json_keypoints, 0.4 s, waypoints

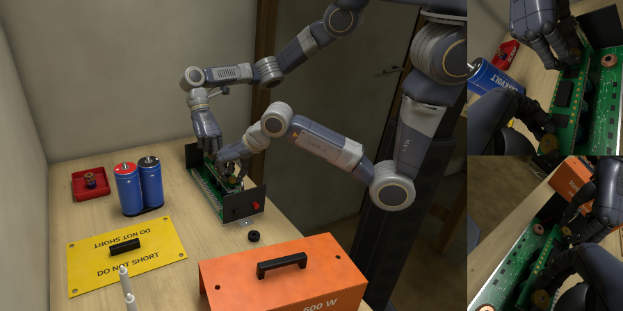R 481 -134 97, 1 -1 -100, -33 94 -1, 17, tips 15 31 124, 24 63 125, 6 63 124, -10 41 58, -21 40 53. L 437 5 97, -1 0 -100, -86 52 1, 17, tips 15 -31 124, 24 -63 125, 6 -64 124, -10 -41 58, -21 -40 53. Base. Camera 566 731 611, -15 -84 -51, -99 16 3
{"right": {"points": [480.4, -132.9, 216.8, 487.3, -151.4, 97.0, 475.1, -116.2, 96.7], "thumb": [14.7, 30.7, 124.0], "index": [23.5, 62.8, 124.9], "middle": [5.6, 63.2, 124.4], "ring": [-9.7, 40.6, 58.3], "little": [-21.5, 40.2, 53.0]}, "left": {"points": [437.9, 4.5, 216.7, 420.8, 14.7, 96.9, 452.9, -4.7, 96.5], "thumb": [15.3, -31.1, 123.9], "index": [23.8, -63.4, 125.0], "middle": [5.8, -63.7, 124.4], "ring": [-9.5, -40.8, 57.8], "little": [-21.4, -40.3, 52.7]}, "base": [0.0, 0.0, 0.000]}

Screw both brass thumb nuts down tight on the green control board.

{"right": {"points": [480.2, -131.7, 216.2, 474.3, -142.0, 96.3, 486.3, -122.7, 96.2], "thumb": [17.2, 46.0, 119.4], "index": [22.3, 56.7, 123.2], "middle": [5.9, 58.2, 122.6], "ring": [-9.8, 41.8, 56.0], "little": [-21.3, 40.8, 51.6]}, "left": {"points": [438.5, 3.5, 216.0, 436.0, 15.4, 96.1, 439.2, -7.0, 96.0], "thumb": [16.1, -46.9, 118.5], "index": [22.6, -55.8, 122.7], "middle": [5.7, -57.8, 122.1], "ring": [-10.5, -41.9, 56.6], "little": [-21.4, -41.2, 51.0]}}
